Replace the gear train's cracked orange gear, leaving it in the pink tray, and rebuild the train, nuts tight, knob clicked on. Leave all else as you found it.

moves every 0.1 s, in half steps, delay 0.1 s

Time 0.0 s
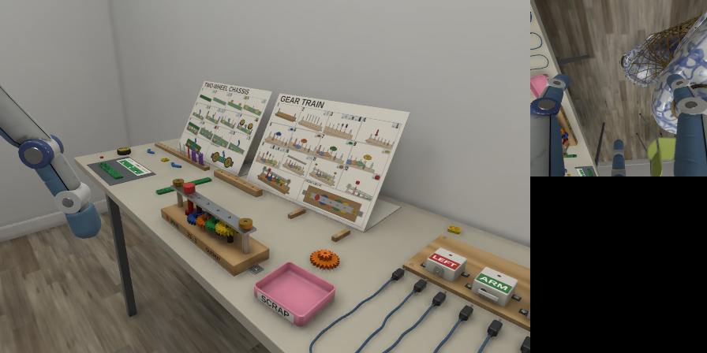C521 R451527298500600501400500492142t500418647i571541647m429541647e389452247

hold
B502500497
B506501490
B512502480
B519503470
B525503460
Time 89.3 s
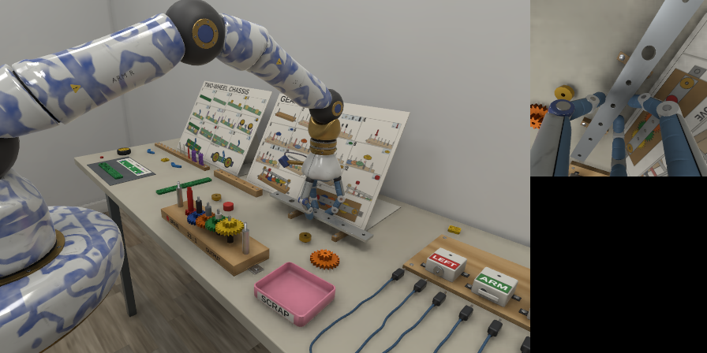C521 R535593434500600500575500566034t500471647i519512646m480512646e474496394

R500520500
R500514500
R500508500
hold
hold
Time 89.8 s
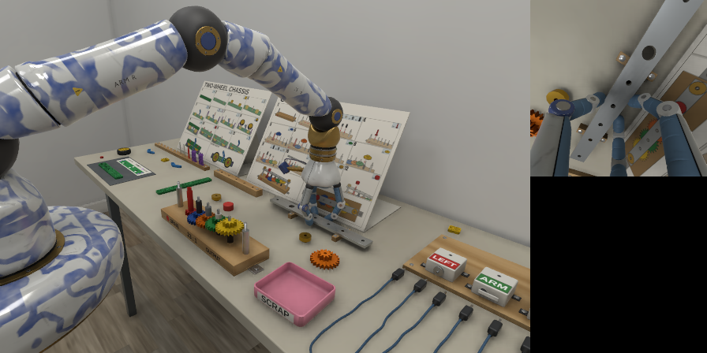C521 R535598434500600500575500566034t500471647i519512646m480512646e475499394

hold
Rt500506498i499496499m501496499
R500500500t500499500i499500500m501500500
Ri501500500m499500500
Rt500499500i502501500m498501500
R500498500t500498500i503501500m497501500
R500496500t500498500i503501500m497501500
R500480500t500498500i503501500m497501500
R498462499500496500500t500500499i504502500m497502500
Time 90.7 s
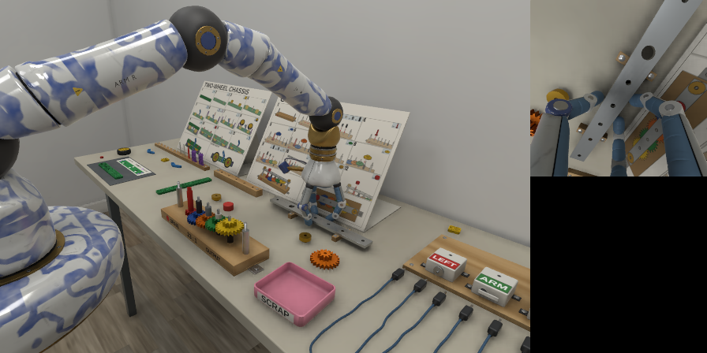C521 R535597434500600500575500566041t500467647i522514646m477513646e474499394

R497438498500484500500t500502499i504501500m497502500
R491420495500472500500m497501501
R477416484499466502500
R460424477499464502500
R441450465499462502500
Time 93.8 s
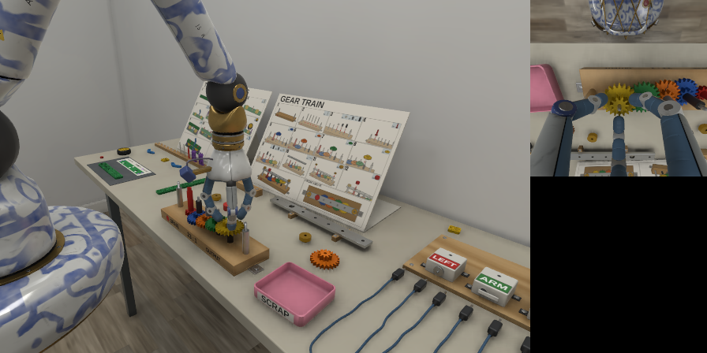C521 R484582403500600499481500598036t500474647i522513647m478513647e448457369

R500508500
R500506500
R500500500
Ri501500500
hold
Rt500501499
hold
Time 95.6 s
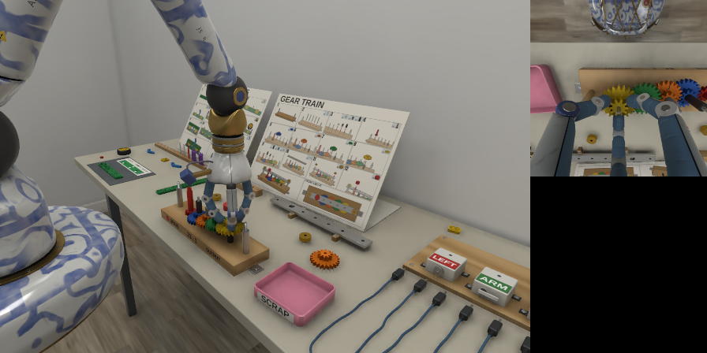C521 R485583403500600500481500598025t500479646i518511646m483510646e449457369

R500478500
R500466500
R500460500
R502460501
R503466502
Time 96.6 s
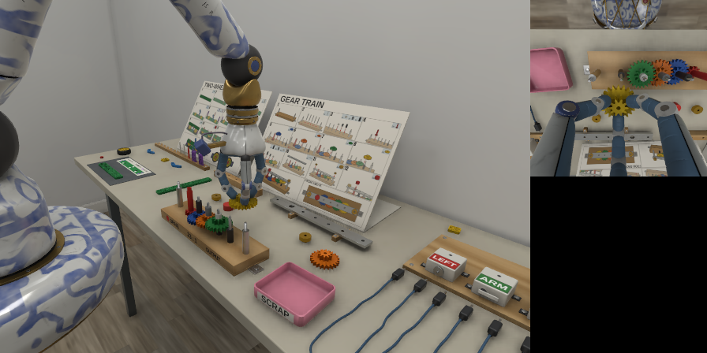C521 R493571409499600499481500598025t500479646i518511646m484509645e446455367

R566536541501500498500
R551560532t500506498i492493496m506497498
R533582522t500507497i490493495m507496497
R519588511t500508497m508496497
R507576504i490493495m508496496
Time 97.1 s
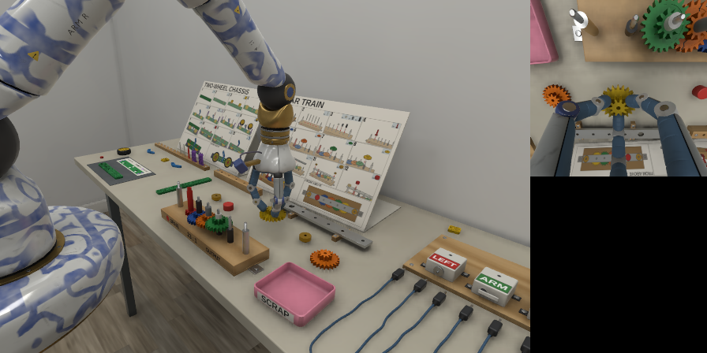C521 R507586418499600499481500598024t500479646i518510646m484509646e462469376

R502556501
R498538499
R498520499
Rt500505498i493494497m503498499
Ri493494497
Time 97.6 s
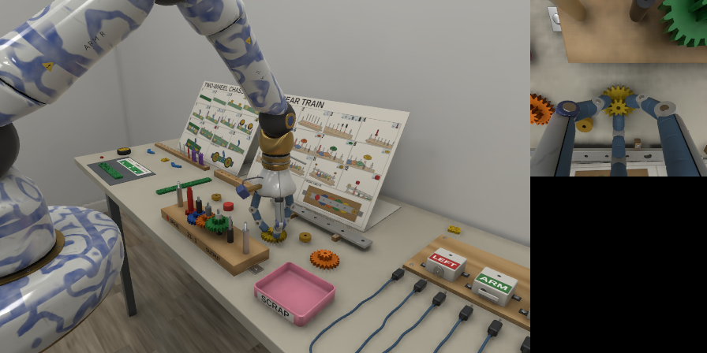C521 R508597418500600500481500598024t500479646i518510646m484509645e467476380

R500504500t500507497i492493496m505497497
Rt500508497i491493496m507496497
R500502500t500504499i495496498m504498499
Rt500501500i499500500m501500500
Rt500499500i501501500m499501500
R500500500t500498500i502501500m498501500
Rt500498500i502501500m498501500
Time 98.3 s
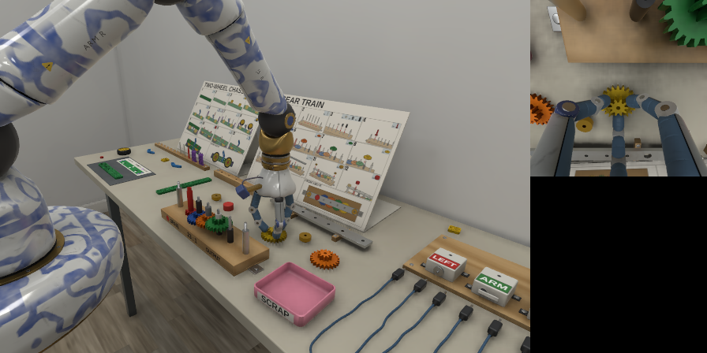C521 R508597418500600500481500598027t500477646i519511646m482510646e467476380

Rt500497500i502501500m498501500
R498492499i502501500m498501500
R500472500t500498500i502501500
R498448499i502501500m498502500
R494428499m498502500
R481418496
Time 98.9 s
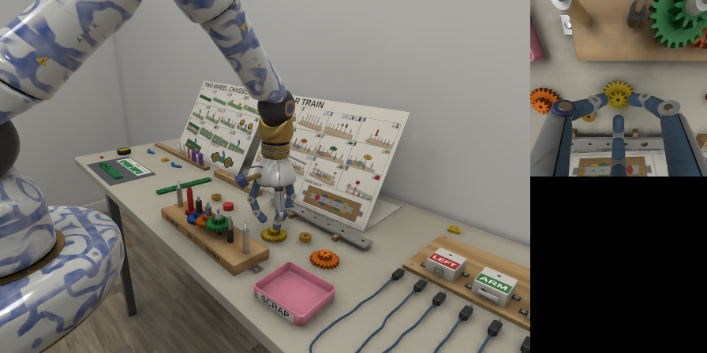C521 R507589418500600500481500598034t500474646i521512646m480512646e465472378

R462418489m498501501
R439434485
R417464479i501501500
R405490476
R404510478
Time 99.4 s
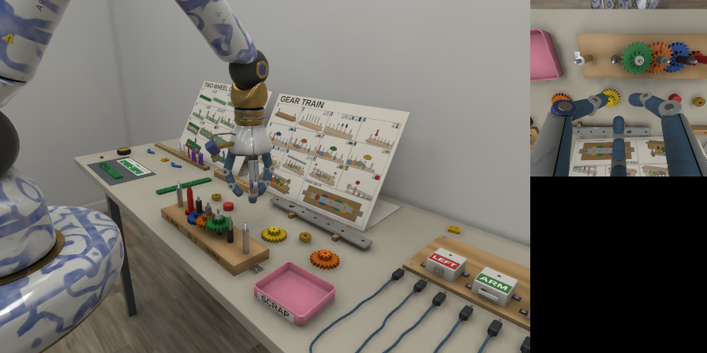C521 R495573415501600500481500598036t500474646i522512646m477513647e450458372

R422522482
R456530488
R482528494
R494516499
hold
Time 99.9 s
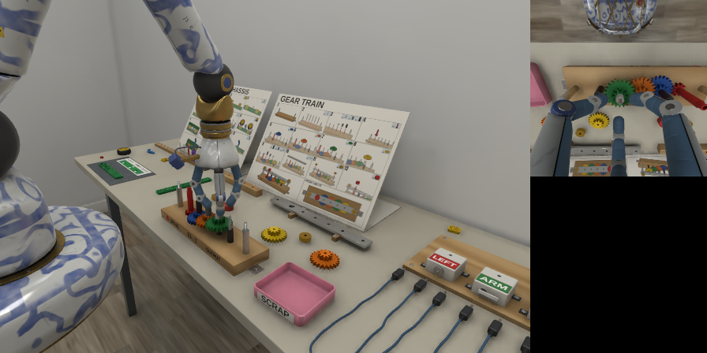C521 R478579411500600500481500598037t500474646i523513646m477513647e443455371

hold
hold
R500510500t500504501i497498501m504497500
R498520499
R500520500t500504500i496498500m504498500
R500514500t500503498i496498498m505498498
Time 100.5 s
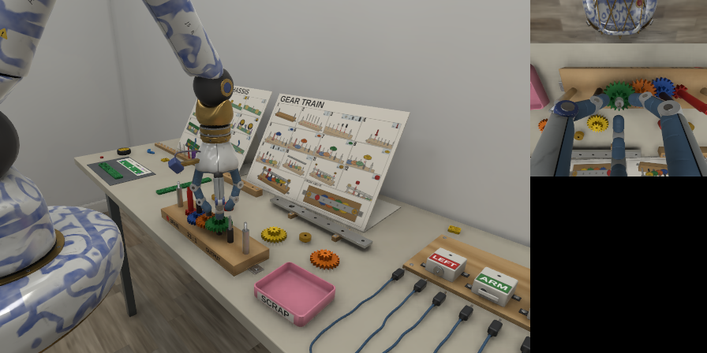C521 R478582411500600500481500598031t500477647i521512647m480511647e445456372

R500508500t500501500i498499500m501500500
hold
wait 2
Rt500503500i497498500m502498500
Rt500506500i495497500m505497500
Ri495497500
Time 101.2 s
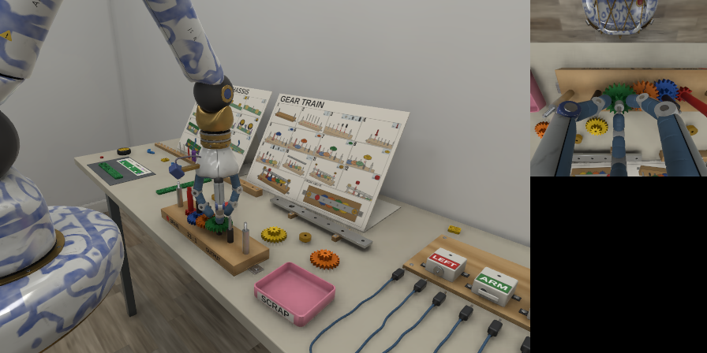C521 R478584411500600500481500598025t500480647i518510647m482510647e446457373

Rt500506500i495497500m505497500
Rt500502499i498499499m502499499
Rt500504498i494497497m505497497
R500498500t500506496i490494494m509495494
R500486500t500506497
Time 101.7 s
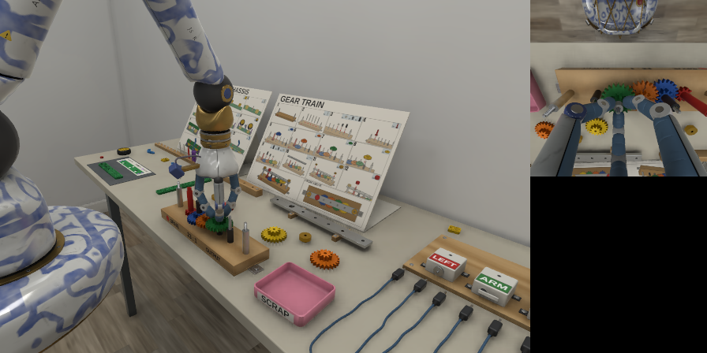C521 R478583411500600500481500598014t500486646i514508647m487508647e446457373

R501474498t500504498i492496496m507496497
R500468500t500505498m507496497
R502466501t500506497i493496496m508495496
R510472494
R520480486
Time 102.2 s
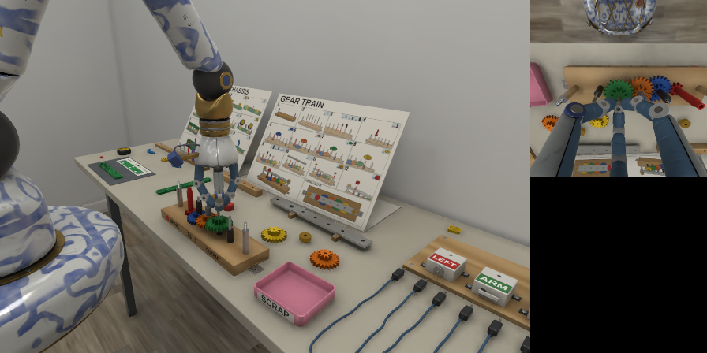C521 R478577411500600500481500598010t500488645i511506645m489507645e442454370

R533490480
R542500476m508494495
R535510481
R521516489
R508512495
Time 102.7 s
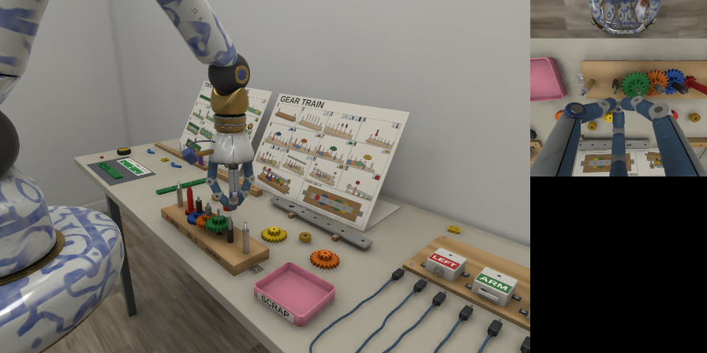C521 R486575406500600500481500598009t500488645i511506645m489506645e445455368

hold
hold
hold
hold
R497500498
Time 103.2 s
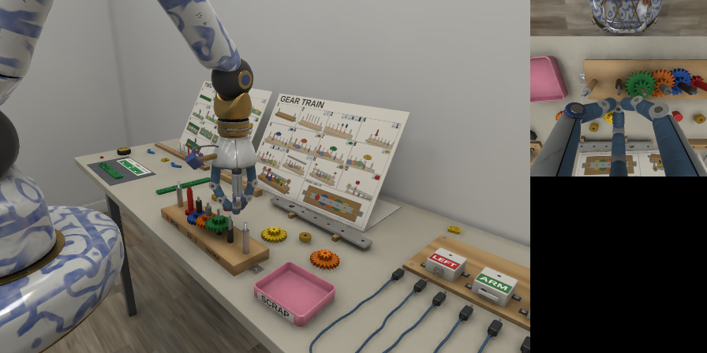C521 R487577405500600500481500598009t500488645i511506645m489506645e446455368

R491502495
R491502492
R492502493
R492502493
R492502493t500507497i494495497m508493496
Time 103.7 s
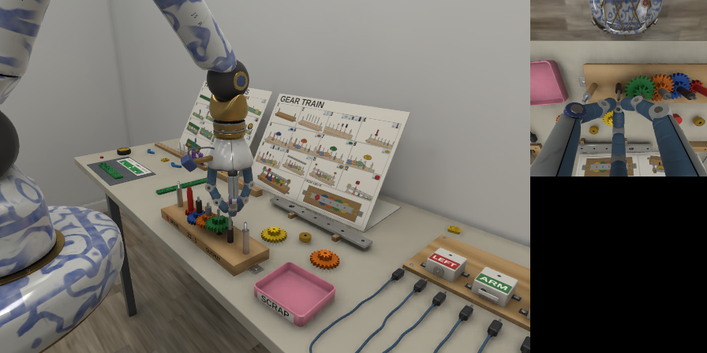C521 R485577404500600500481500598009t500488645i511506645m489506645e445455368

R496506495
R498510499
R498512499
R498510499t500505498i497497498m505496497
R500510500
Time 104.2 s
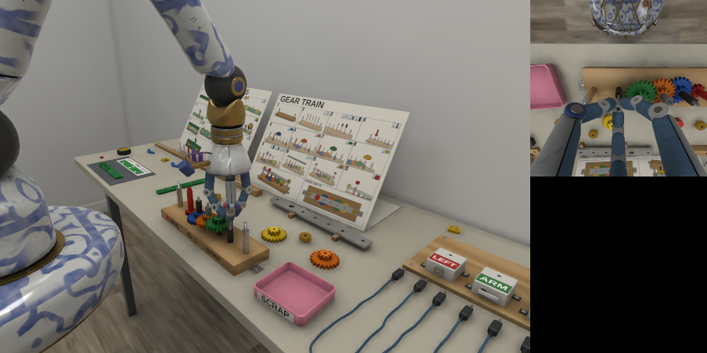C521 R484579403500600500481500598009t500487646i511506646m489506646e445455368

R500510500
R500510500i496498498
R500512500
R500512500
R500510500
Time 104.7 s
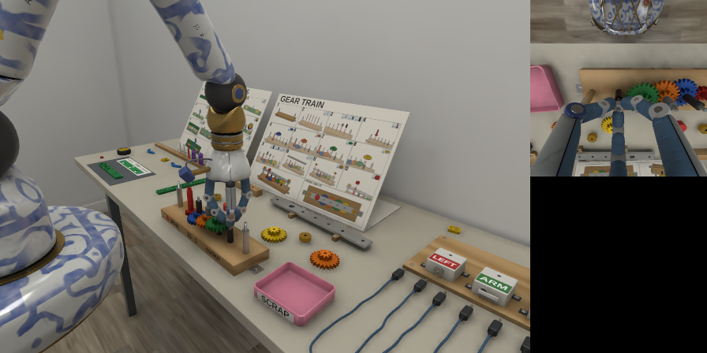C521 R484582403500600500481500598010t500487646i512506646m489506646e447456369

R498510499
R498510499
R500510500
R500510500
R500506500
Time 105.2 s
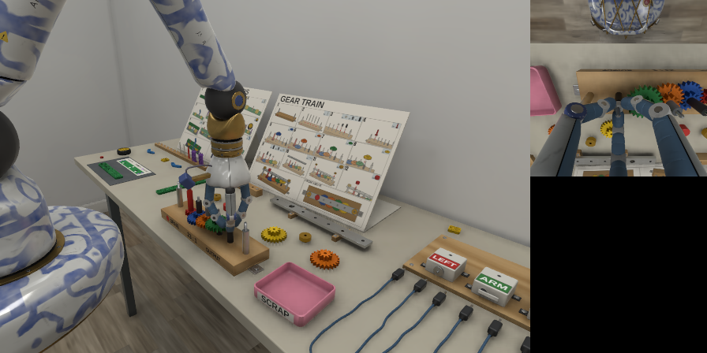C521 R484586403500600500481500598010t500487646i512506646m489506646e449458370

R500502500
hold
hold
R500498500t500504498i498499499m503497498
Rt500501500i499500500m501499500
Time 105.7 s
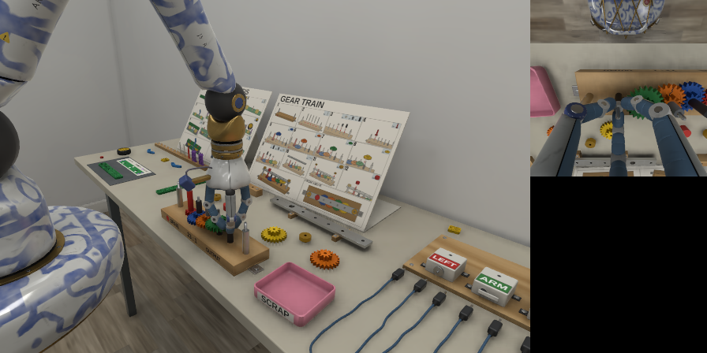C521 R484586403500600500481500598010t500487646i512506646m489506646e450458370

R500498500t500499500i501500500m499500500
Rt500498500i501500500m499501500
Rt500498500i502501500m498501500
R500496500t500498500i503501500
R500482500t500493500i506504500m494504500
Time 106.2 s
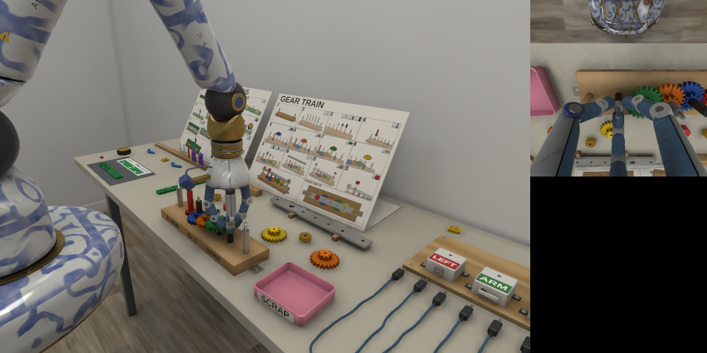C521 R484586403500600500481500598015t500485646i513507646m487507646e450458370

R500466500t500490500i508505500m492505500
R498458503i507505500m493505500
R493460508m495503500
R482474522
R471492534
